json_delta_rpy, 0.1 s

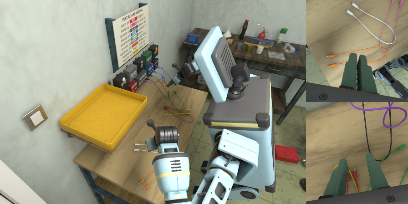R 524 -275 203, 62 -1 -78, -2 -100 0, 31. L 352 299 276, 34 -28 -90, -64 -77 0, 4. Base. Camera 143 738 981, 34 -67 -66, -89 -46 1

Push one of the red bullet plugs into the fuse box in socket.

{"right": {"position": {"x": -12.8, "y": 8.1, "z": -23.8}}, "left": {"grip": 0.06}}
